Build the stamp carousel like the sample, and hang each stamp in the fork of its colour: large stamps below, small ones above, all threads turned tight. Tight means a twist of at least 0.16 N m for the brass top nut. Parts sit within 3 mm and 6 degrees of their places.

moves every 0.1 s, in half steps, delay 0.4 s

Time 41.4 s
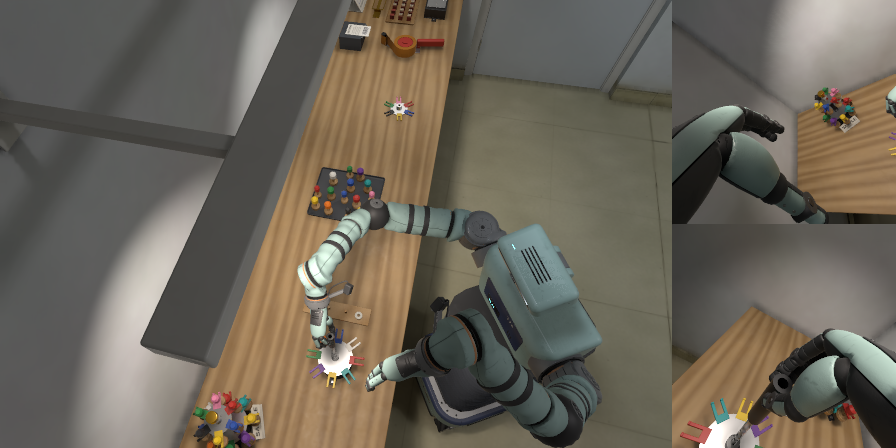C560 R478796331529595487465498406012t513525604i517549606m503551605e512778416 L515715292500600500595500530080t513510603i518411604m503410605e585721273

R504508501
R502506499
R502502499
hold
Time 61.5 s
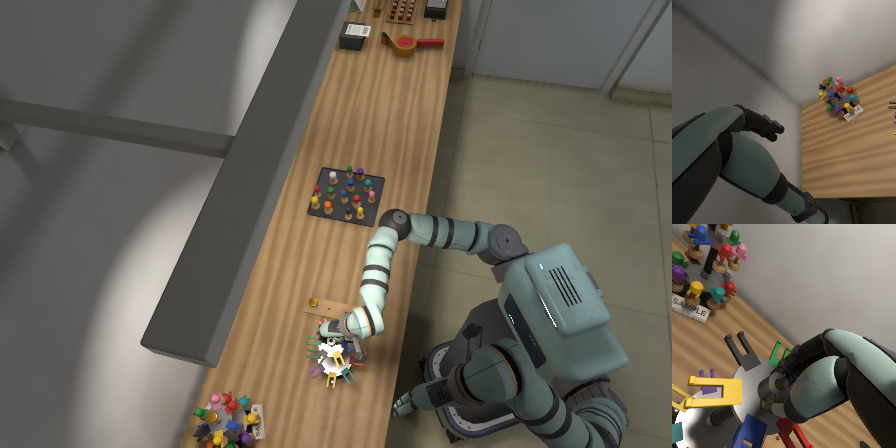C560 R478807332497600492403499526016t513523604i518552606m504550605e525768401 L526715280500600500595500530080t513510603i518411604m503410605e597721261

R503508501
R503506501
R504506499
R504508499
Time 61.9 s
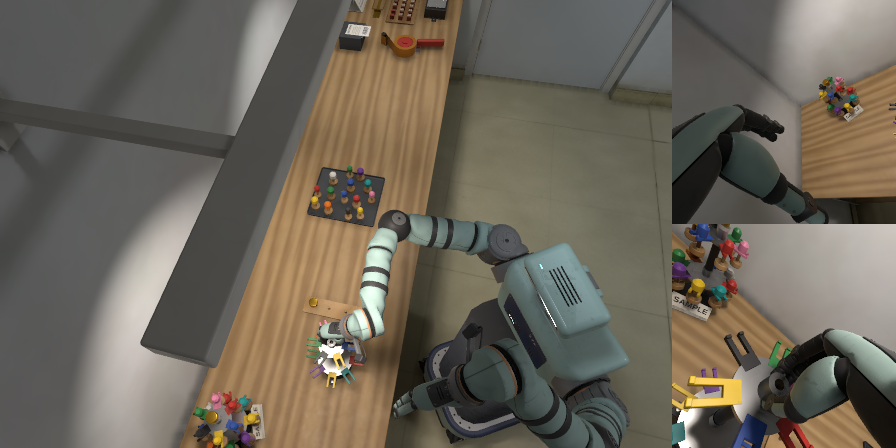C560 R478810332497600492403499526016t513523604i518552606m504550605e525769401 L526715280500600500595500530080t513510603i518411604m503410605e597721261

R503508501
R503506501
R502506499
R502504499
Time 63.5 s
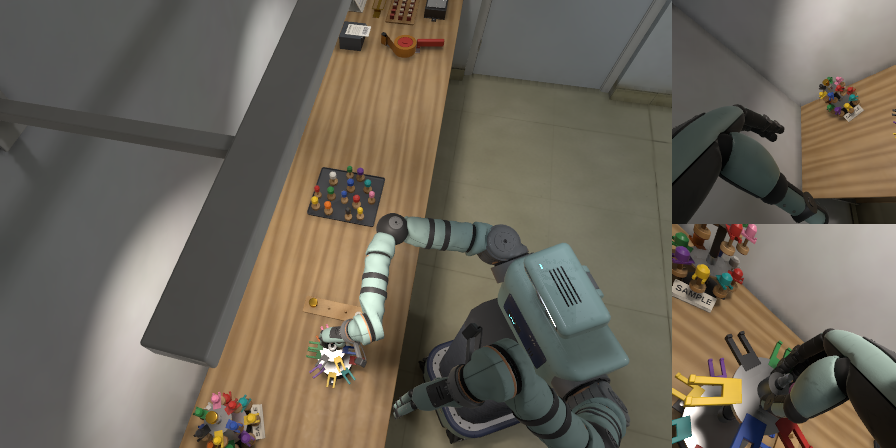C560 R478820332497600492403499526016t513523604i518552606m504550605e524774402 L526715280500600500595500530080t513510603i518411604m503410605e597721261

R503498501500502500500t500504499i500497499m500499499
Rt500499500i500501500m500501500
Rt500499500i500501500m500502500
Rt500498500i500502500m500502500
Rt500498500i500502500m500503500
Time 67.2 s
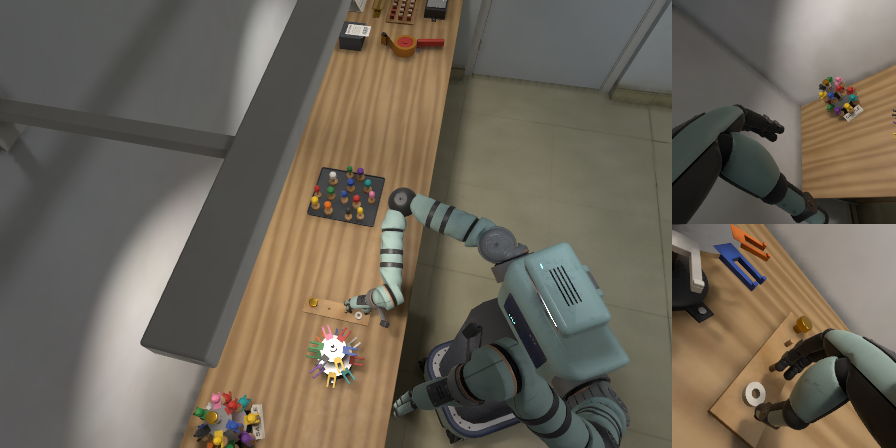C560 R497862371500600500403500523039t513514605i518565606m504565605e535792435 L526715280500600500595500530080t513510603i518411604m503410605e597721261

R502514499
R502502499
hold
Ri499500500
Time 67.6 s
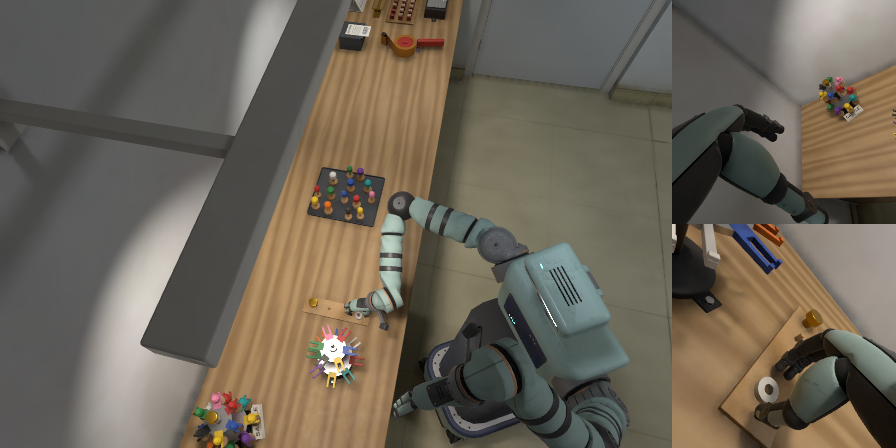C560 R497869371500600500403500523039t513514605i518565606m504565605e534795434 L526715280500600500595500530080t513510603i518411604m503410605e597721261

Rt500504500i499496500m500497500
R502496499502498499500t500506500i500494500m500495500
R504494499m500495500
Rt500505500i500494500m500495500
R502496499t500504500i500494500m500495500
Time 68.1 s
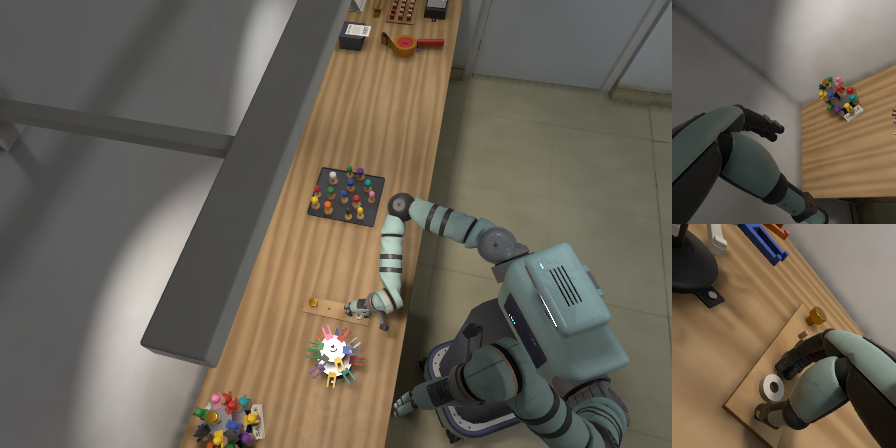C560 R497870371500600500403500523039t513514605i518565606m504565605e534797433 L526715280500600500595500530080t513510603i518411604m503410605e597721261

Rt500504500i500494500m500495500
Rt499504500i500493500m500495500
Rt499500500i500499500m500495500
Rm500495500
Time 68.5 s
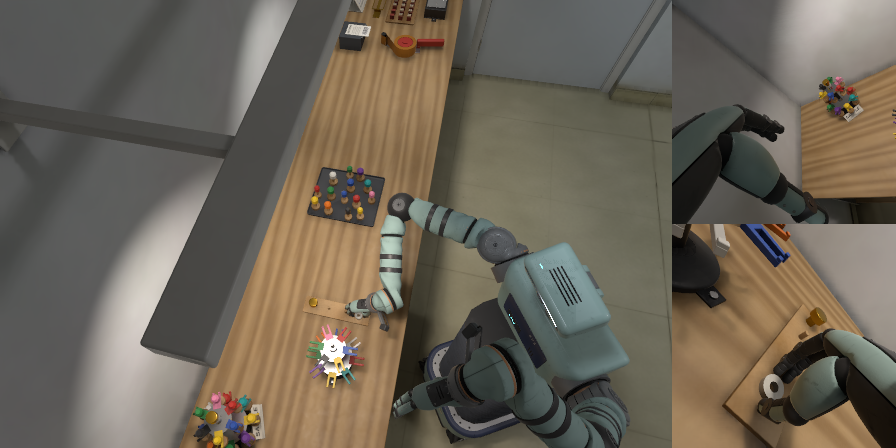C560 R497870371501600501402500522026t513520605i518558606m504559605e534797433 L526715280500600500595500530080t513510603i518411604m503410605e597721261

Ri500500499
Rt501507498i500493498m500500499
Rt501512498i499491498m500499499
Rt501510498i499493499m500500499
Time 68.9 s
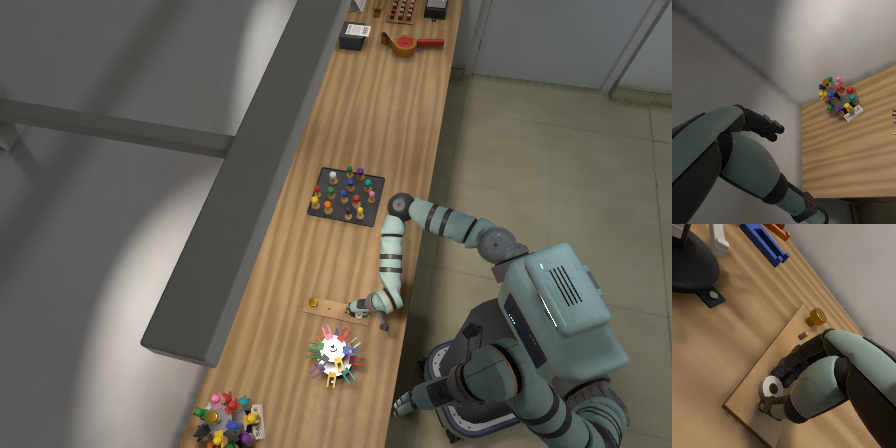C560 R497870371500600501402500522021t512520605i518555606m504553606e534797433 L526715280500600500595500530080t513510603i518411604m503410605e597721261

Rt501510498i499492498m500498499
hold
hold
Rt502510498
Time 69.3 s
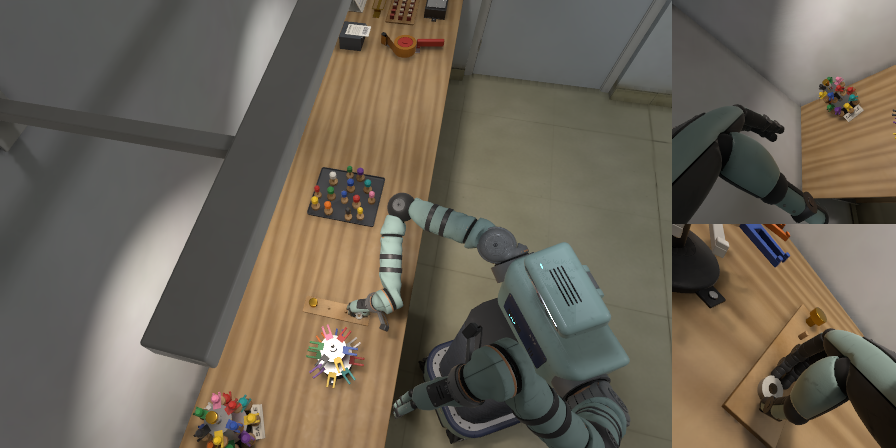C560 R497870371501600501402500522019t512521605i518553606m504552605e534797433 L526715280500600500595500530080t513510603i518411604m503410605e597721261

hold
R502494499
R502476499i500491497
R501452497t502511497
R500428494e498456501
R498410488t500506498i500496499m500498499
R494408481t499495502i500504502m500500501
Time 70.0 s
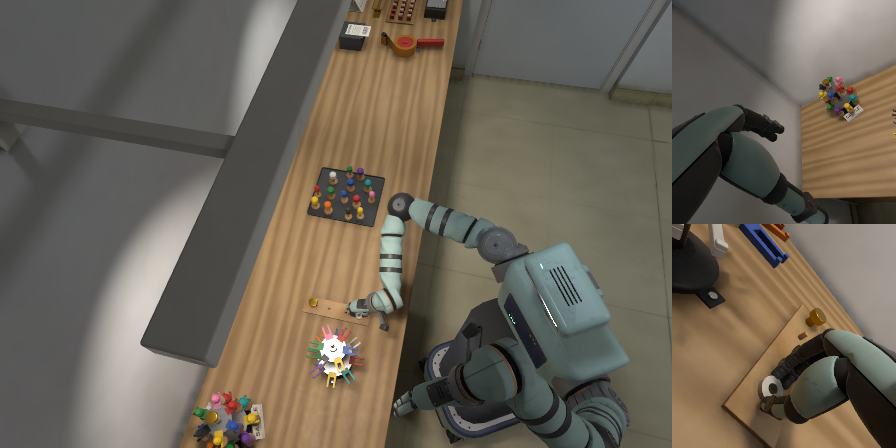C560 R497869371501600501402500522018t512522605i518553606m504552605e534797433 L526715280500600500595500530080t513510603i518411604m503410605e597721261

R495442485t499497502i500501502m500497501
R500478494t499498502i500500502
Rt500502501i500497500m500496500
Rt500504501i500495500m500495500
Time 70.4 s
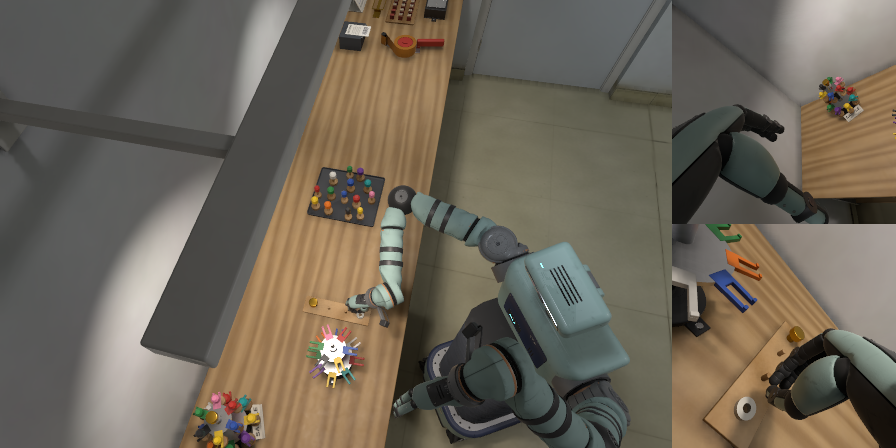C560 R496853369500600501402500522002t514533602i518544603m504550604e534788434 L526715281500600500595500530080t513510603i518411604m503410605e597721261

Rt500504500m500495500
R505506503t500496500i500506500m500506500
R511534509t500490500i500514500m500513500
R515558514t500484500i500519500m500514500
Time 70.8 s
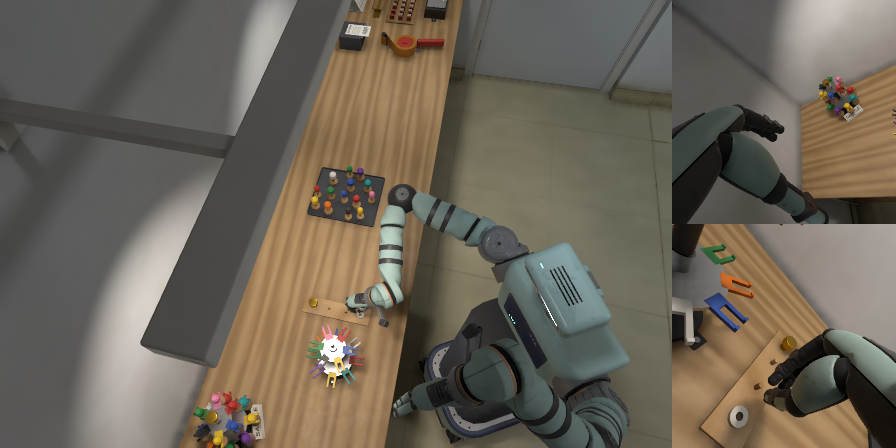C560 R496848368500600501402500522003t513530604i518545605m504547605e534784433 L526715280500600500595500530080t513510603i518411604m503410605e597721261

R516560516498500501500t500485500i500517500m500515500
R513546513
R506522506
R504504501
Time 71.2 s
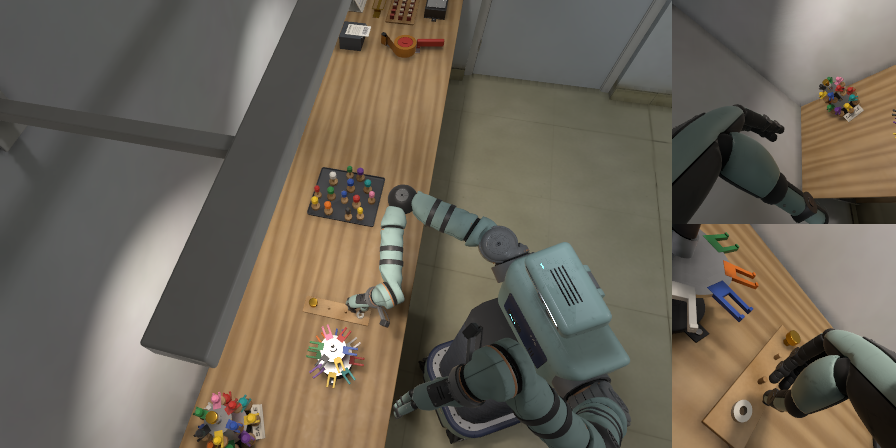C560 R497854369501600501402500522014t513526605i518552606m504553605e534786434 L526715280500600500595500530080t513510603i518411604m503410605e597721261

hold
hold
R500512500
R500528500501500502500
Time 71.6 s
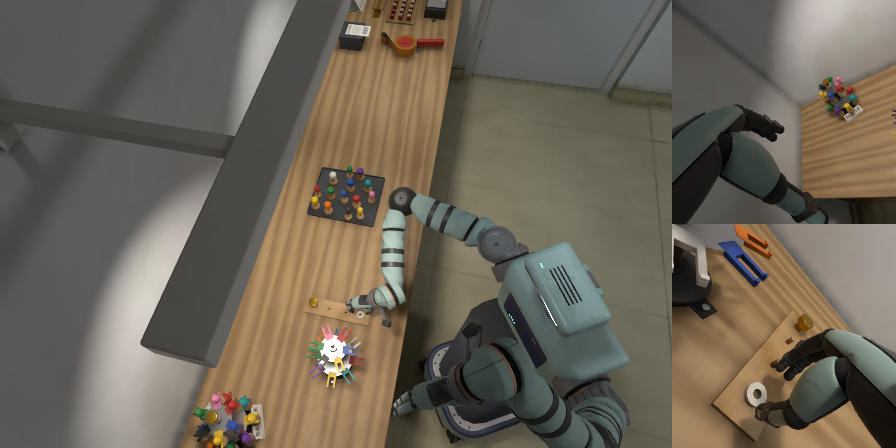C560 R499862371500600500402500522038t513514605i518565606m504565605e535792435 L526715281500600500595500530080t513510603i518411604m503410605e597721261

R502534499
R502528499
R502514499
R504502499
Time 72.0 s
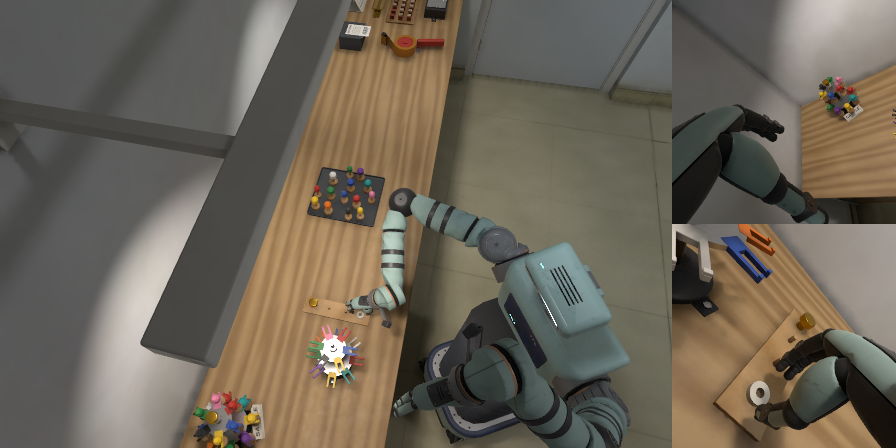C560 R498865371500600500402500522039t513513605i518565606m504565605e535793435 L526715280500600500595500530080t513510603i518411604m503410605e597721261

hold
hold
Rt500504500i500496500m500497500
Rt500506500i500494500m500495500
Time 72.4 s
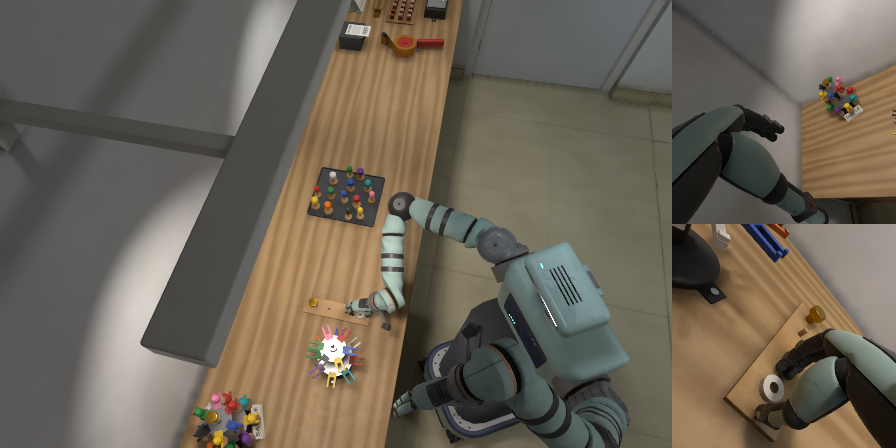C560 R498870371500600500402500522039t513513605i518565606m504565605e535797434 L526715280500600500595500530080t513510603i518411604m503410605e597721261

hold
Rt500505500i500493500m500495500
Rt500505500i500493500m500495500
Rt500505500i500493500m500495500
Rt500505500i500493500m500495500
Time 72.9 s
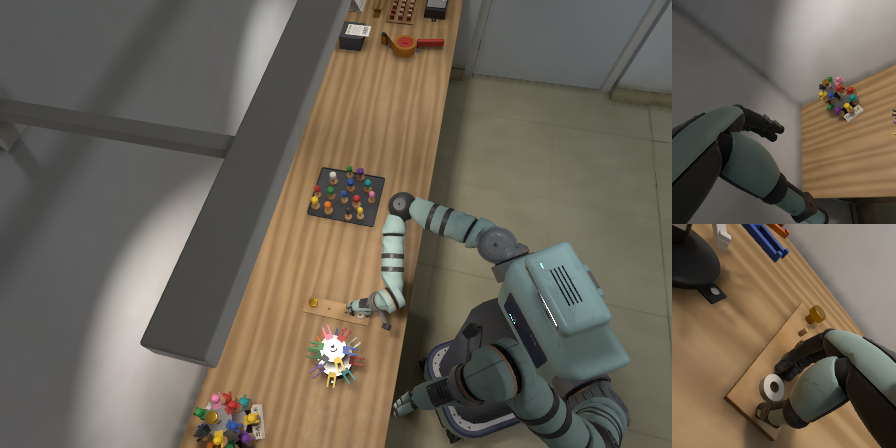C560 R499870371500600500402500522034t513516605i518563606m504562605e535797434 L526715280500600500595500530080t513510603i518411604m503410605e597721261

Rt500500499i500498499m500495500
Rm500495500
Rm500495500
Rt500502500i500498500m499500500
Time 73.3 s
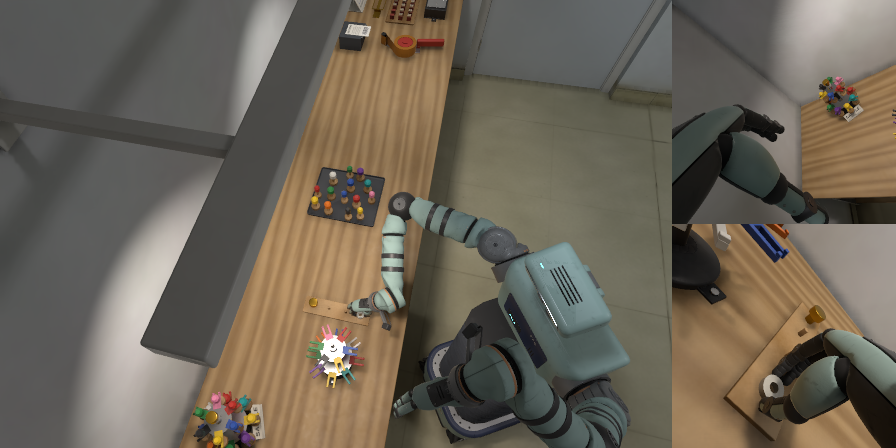C560 R499870371500600500402500522022t513521605i518556606m504556605e535797434 L526715280500600500595500530080t513510603i518411604m503410605e597721261

Rt501507499i500496499m500500499
Rt501511498i500494498m500499499
Rt501512497i499492497m500497498
Ri499492498
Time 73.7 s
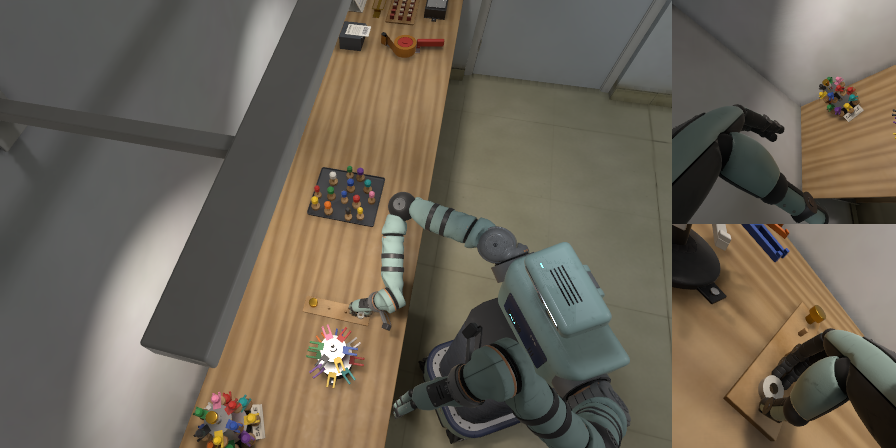C560 R499870371500600500402500522020t512520604i518554605m504551606e535797434 L526715280500600500595500530080t513510603i518411604m503410605e597721261

Rm500497499
hold
hold
Rt500505499i500496499m500499499
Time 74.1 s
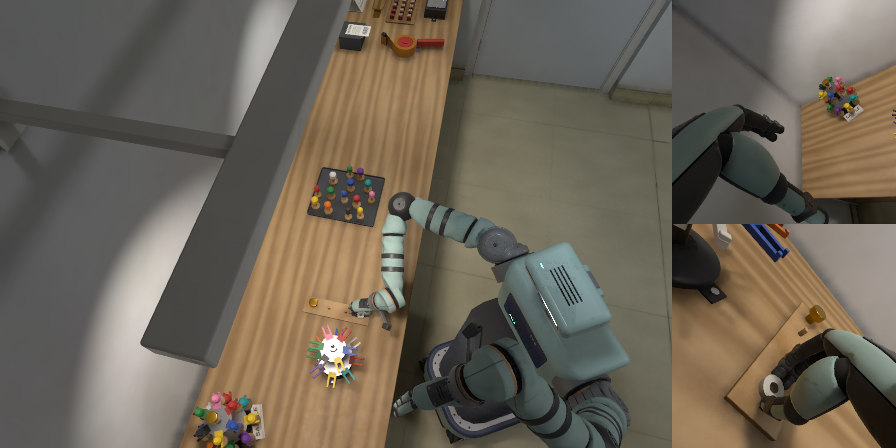C560 R499870371500600500402500522018t513522604i518554605m503551605e535797434 L526715280500600500595500530080t513510603i518411604m503410605e597721261

Rt500499500i500500499m500500499
Ri500501500m500501500
Rt500499500i500502500m500502500
Rt500498500i500502500m500503500
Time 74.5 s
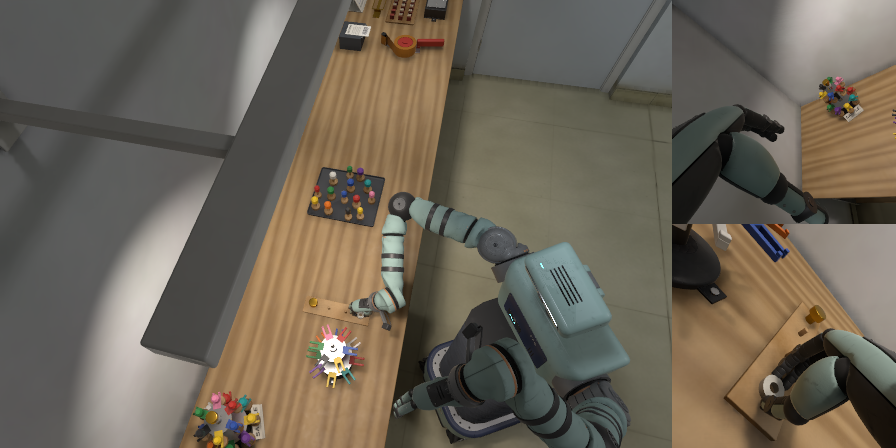C560 R499870371500600500402500522018t513522604i517554605m503551605e535797434 L526715280500600500595500530080t513510603i518411604m503410605e597721261

Rt500497500i500503500m500503500
Rt500495500i500507500m500508500
Rt500497500i500506500m500507501
hold
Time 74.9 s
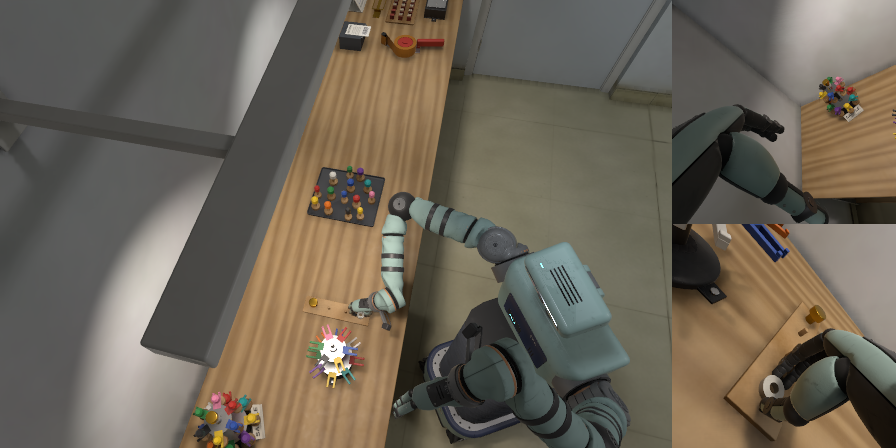C560 R499870371500600500402500522021t512520604i518555605m503552605e535797434 L526715280500600500595500530080t513510603i518411604m503410605e597721261

Rm500503500
hold
R502498499
hold
